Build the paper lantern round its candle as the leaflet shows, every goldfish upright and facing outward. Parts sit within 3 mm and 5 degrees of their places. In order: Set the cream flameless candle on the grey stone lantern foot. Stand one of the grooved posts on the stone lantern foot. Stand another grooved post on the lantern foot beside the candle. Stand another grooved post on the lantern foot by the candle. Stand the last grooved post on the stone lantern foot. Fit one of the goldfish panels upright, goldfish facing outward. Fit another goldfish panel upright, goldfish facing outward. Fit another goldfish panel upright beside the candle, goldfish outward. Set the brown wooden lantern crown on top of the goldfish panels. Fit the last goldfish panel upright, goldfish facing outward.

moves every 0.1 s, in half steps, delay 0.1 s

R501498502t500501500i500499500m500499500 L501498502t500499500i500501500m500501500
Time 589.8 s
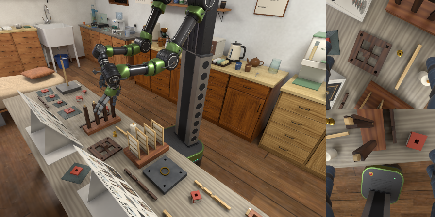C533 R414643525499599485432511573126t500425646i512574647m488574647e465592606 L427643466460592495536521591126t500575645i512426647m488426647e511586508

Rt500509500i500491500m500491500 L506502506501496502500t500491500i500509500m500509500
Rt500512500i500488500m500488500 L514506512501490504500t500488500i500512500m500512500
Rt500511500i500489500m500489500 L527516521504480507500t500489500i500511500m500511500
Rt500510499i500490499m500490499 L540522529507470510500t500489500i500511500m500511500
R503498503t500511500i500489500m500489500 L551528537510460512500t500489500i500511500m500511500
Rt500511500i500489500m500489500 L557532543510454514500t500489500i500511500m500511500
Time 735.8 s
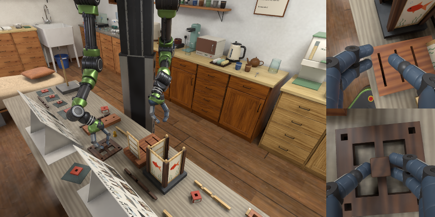C533 R424693444539584462433498426022t500481645i512520647m488520647e396603527 L504654455527579444410500457021t500519646i512482647m488481647e508591578

Ri500489496
Rm500488496
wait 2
R500484500 L486492490505496503500
R500466500 L471482473512492505500
R496442501500502500500 L446466447521488506500
R489424504502506499500 L428454428528482510500
R472408504500512500500 L413444416535478512500
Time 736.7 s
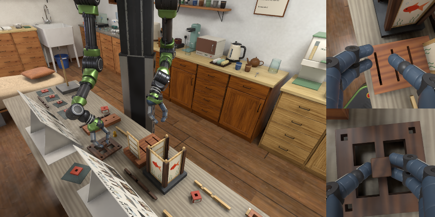C533 R423687444539584462432497426021t500482645i512520646m488519647e396604531 L499651450527583451411501454021t500519646i512482647m488481647e513596568

R455396503500518500500 L405440408538474514500
R444392507500522500500 L400436407538472515500
R442396507500522500500 L398438408538472515500
R450412507499520498500 L402446411539474517500
R462430505499514498500 L412462416537476518500
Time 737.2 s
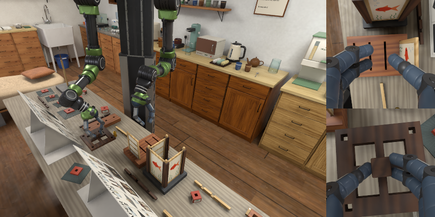C533 R416670444534584458425498434021t500482645i512520646m488519647e396605539 L483641434525593474419505441021t500519646i512482647m488481647e510604540

R478456505500510500500 L434492436530480516500
L459520460522486512500
L482526482512492507500
L494518495506496505500
hold
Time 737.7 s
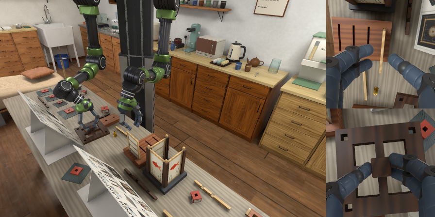C533 R410661444531584456420498439021t500482645i512520646m488519647e397605542 L470641422518598496427511433021t500519646i512482647m488481647e502604516

hold
hold
hold
L502518501
L503538503
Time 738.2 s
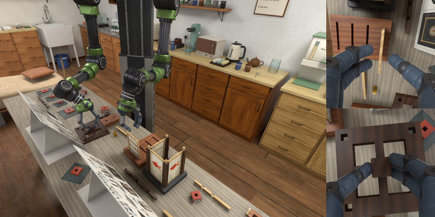C533 R410661444531584456420498439021t500482645i512520646m488519647e397605542 L470641422517599497427510433021t500519646i512482647m488481647e502604516

L506562505
L507574504500498500500
L507574504
L507566502
L507556502
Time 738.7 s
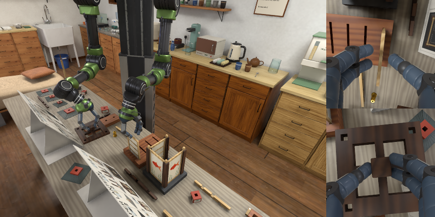C533 R411661444531584456420498439021t500482645i512520646m488519647e397605542 L471653423517599497427511432021t500519646i512482647m488481647e502604517

L504548501
L505534503
hold
hold
L501500502
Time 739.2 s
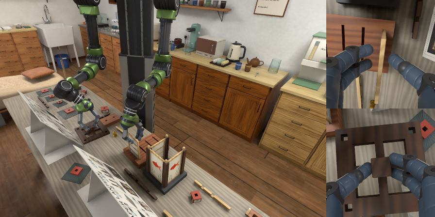C533 R411661444531584456420498439021t500482645i512520646m488519647e397605542 L471661423517598497427511432021t500519646i512482647m488481647e503604518

hold
Lt500494500i500506500m500506500
hold
Lt500494500i500506500m500506500
Lt500494500i500506500m500507500
Lt500494500i500506500m500507500
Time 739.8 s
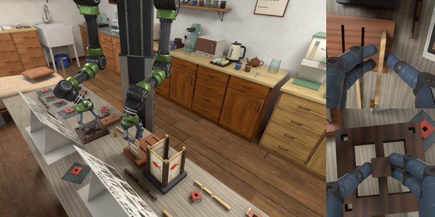C533 R411661444531584456420498439021t500482645i512520646m488519647e397605542 L471661423517599497427510432009t500513646i512487647m488487647e503604518

Lt500494499i500506499m500507499
Lt500498499i500502499m500503499
Lt500491496i500506497m500507497
Rt500514495i500488495m500487495 Lt500484492i500511495m500512494
Lt500480489i500515493m500516492
hold
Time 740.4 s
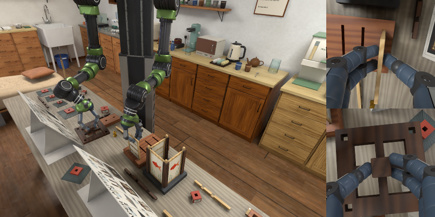C533 R411661444531584456420498439021t500482645i512519646m488519647e397605542 L471661423517599497427510432001t500509646i512491647m488491647e503604518

Li500515493
hold
Lt500482491
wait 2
L498482501
L498464501
L498444501
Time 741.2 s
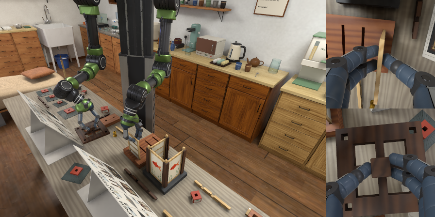C533 R411661444531584456420498439021t500482645i512519646m488519646e397605542 L471659423517598497427510432000t500509645i512491646m488491647e503604518

L498434501
R499498502 L498416501
L498398499
L498376501
L501364502500500500500
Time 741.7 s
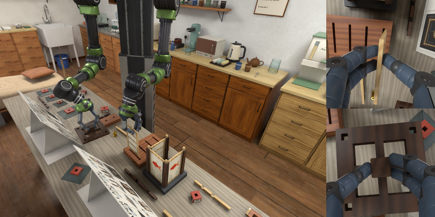C533 R410661444531584456420498439021t500482645i512519646m488519646e397605542 L471645422517599497427510432000t500509645i512491646m488491647e502604517

L507356502498500501500
L518356499
L546368492
L576386483500498500500
L608418477501498502500
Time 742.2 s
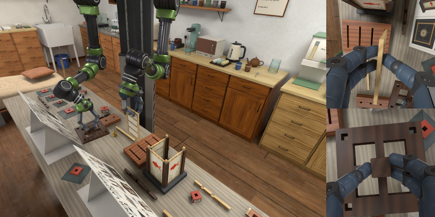C533 R410661444531584456420498439021t500482645i512519646m488519646e397605542 L474619421516599495427509432000t500509645i512491646m488491647e500603510

L628444473
L639462470499500502500
L643470469
L643472469498500501500
L643474469498498501500
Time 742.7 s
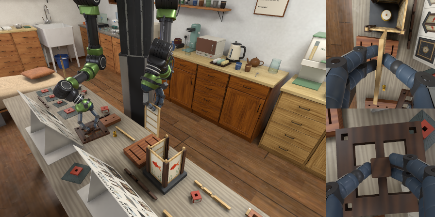C533 R410661444531584456420498439021t500482645i512519646m488519646e397605542 L499608416515599495427507432000t500509645i512491646m488491647e505601502

L639484470
L632494472498498501500
L599518480
L562534489
L528534496
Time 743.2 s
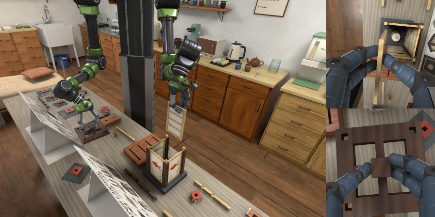C533 R411661444531584456420498439021t500482645i512519646m488519646e397605542 L525608410514599494428506431000t500509645i512491646m488491647e514599496

hold
hold
hold
Lt500483491m500517492
hold
L499500502
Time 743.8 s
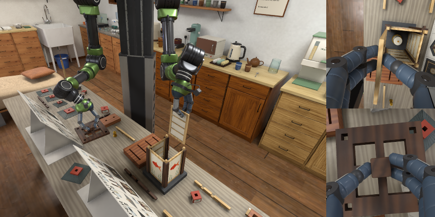C533 R410661444531584456420498439021t500482645i512519646m488519646e397605542 L526611409514599494428506431000t500509645i512491646m488492647e514599497

L493502498501500498500
L486506494503500497500
L483508493505500496500
L485512492505500496500
L490518495
L495522497
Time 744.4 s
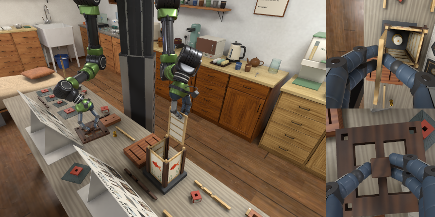C533 R410661444531584456420498439021t500482645i512519646m488519646e397605542 L524613408516599497428509431000t500509645i512491646m488492647e513599496

R501498502 L498518501
hold
hold
hold
hold
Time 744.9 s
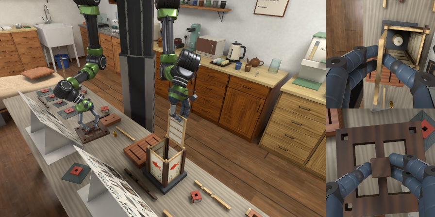C533 R411661444531584456420498439021t500482645i512519646m488519646e397605542 L523616407516599497428510431000t500509645i512491646m488492647e513599496

L499500504
L502500506
L502506506
L501510504
L501516504
L501516502
L501512502
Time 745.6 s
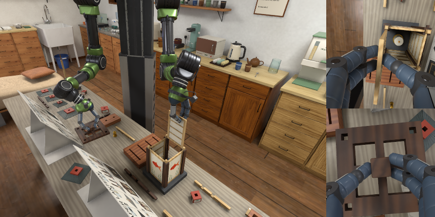C533 R411661444531584456420498439021t500482645i512519646m488519646e397605542 L524618408516599497428510431000t500509645i512491646m488492647e512600498

hold
hold
hold
hold
L499514502
L498530501501500498500
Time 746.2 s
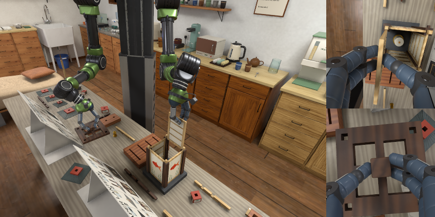C533 R411661444531584456420498439021t500482645i512519646m488519646e397605542 L524619408516599497428510431000t500509645i512491646m488492647e512600498

L496550501
L498562501
L499578502
L499586502
L499594502
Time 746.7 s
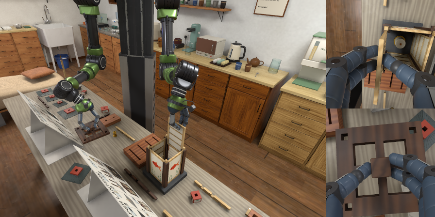C533 R410661444531584456420498439021t500482645i512519646m488519646e397605542 L524630408517598498428511431000t500509645i512491646m488492647e511601502

L499596504
L499598504
L501594502
L501580502
L501564502
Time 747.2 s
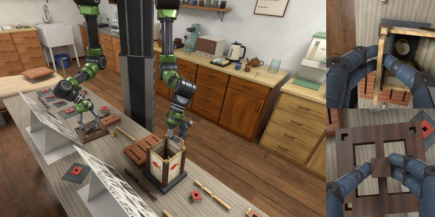C533 R411661444531584456420498439021t500482645i512519646m488519646e397605542 L523647408517598498428511431000t500509645i512491646m488492647e511602505

L499546504
L499534502
L499520502
hold
hold
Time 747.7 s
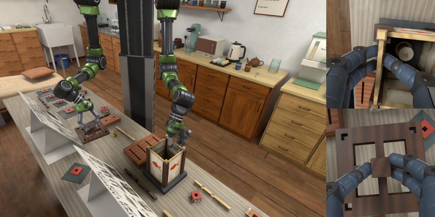C533 R411661444531584456420498439021t500482645i512519646m488519646e397605542 L524657408517598498428511431000t500509645i512491646m488492647e511602506

hold
Lt500487495i500512495m500513494
Lt500496498i500504498m500505498
Lt500501500i500499500m500499500
Lt500502500i500498500m500498500
Lt500503500i500497500m500497500
Lt500504500i500496500m500496500
Lt500509500i500492500m500491500
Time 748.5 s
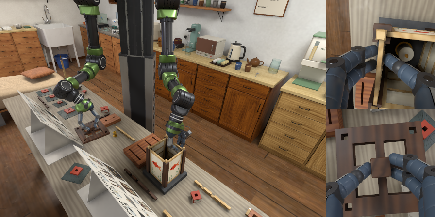C533 R411661444531584456420498439021t500482645i512519646m488519646e397605542 L523658408517598498428511431007t500513645i512488647m488488647e511602506

Lt500507500i500494500m500493500
hold
hold
L501496502
L501480502m500500499
R502498501 L501458502
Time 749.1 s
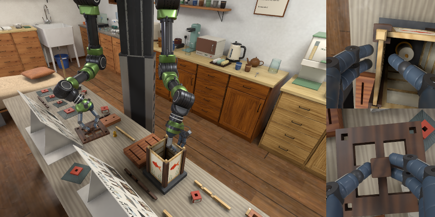C533 R411661444531584456420498439021t500482645i512519646m488519646e397605542 L523658408517598498428511431021t500520645i512482647m488481647e511602506

R515492495 L499428502
R534484488500498500500 L495406506
R561472475 L484394517495504497500
R586464465 L473400535491510497500
R605456455498498499500 L457434563483520493500
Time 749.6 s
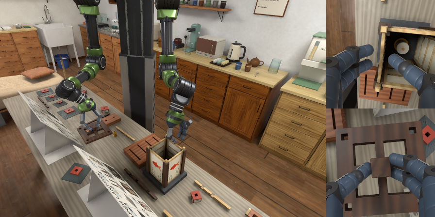C533 R416659442531584456421498439021t500482645i512519646m488519646e396605541 L522643409518598496428511432021t500520645i512482647m488482646e510602506

R616452454498496499500 L447474587478526488500
R621448450 L438504605471532486500
R623448450499496498500 L436518612468534485500
R623448450 L435522614467536487500
R623448450500496500500 L437524614467536487500
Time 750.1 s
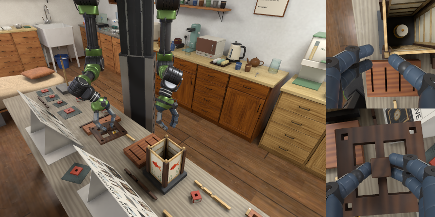C533 R441649431532584456422498437021t500481645i512519646m488519646e399604530 L510639427524593473416506447021t500520645i512482647m488482646e506605535

R623448450 L437526614465536490500
R623448450500496500500 L438526613464536492500
R623448450 L440526611465534494500
R621448450499496498500 L443524607467532495500
R621448450 L451520592472528496500
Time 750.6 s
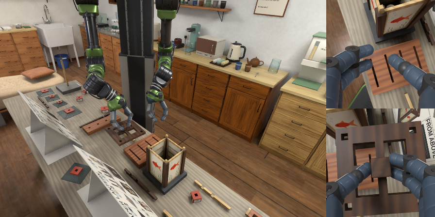C533 R465639421533584457423497436021t500481645i512519646m488519646e406600515 L498644447520583448406502467021t500520645i512482647m488482646e508596569

R621448450499496498500 L462516572478522496500
R623448450 L476510545485514498500
R623448450500496500500
R623448450t500514495i500489497m500487495
R621450450498496501500
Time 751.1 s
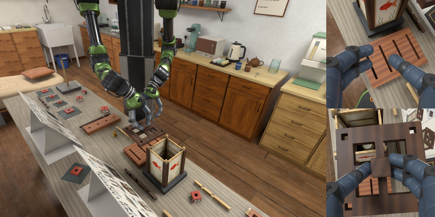C533 R489630411534584458425498434021t500481645i512519646m488519646e419591499 L493646456515577438403500476021t500520645i512482647m488482646e513590580

R618458453
R609472458498496499500 L499498504
R580498469
R549522483
R519526494
